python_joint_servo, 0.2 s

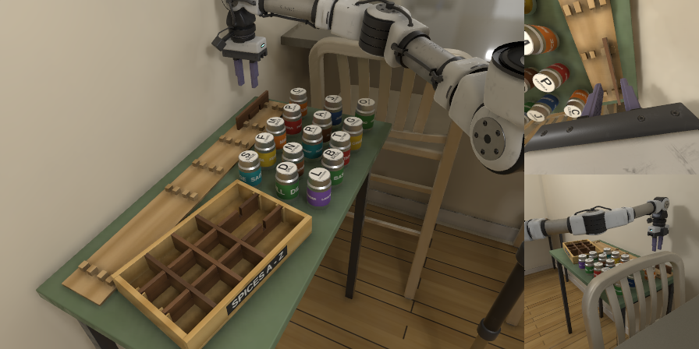R joints 46 96 -86 50 -88 97 -88, 870 -242 120, -1 0 -100, 100 4 -1, 32. Torso joints 586. Base. Camera 297 578 585, 44 -65 -62, -86 -51 -7
arm.servo_j([0.806, 1.667, -1.508, 0.878, -1.539, 1.694, -1.536])
arm.gripper.move(0.032)
torso.move(0.586)
base.move(0.000, 0.000, 0.000)

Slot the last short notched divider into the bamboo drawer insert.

arm.servo_j([0.809, 1.655, -1.514, 0.884, -1.543, 1.683, -1.533])
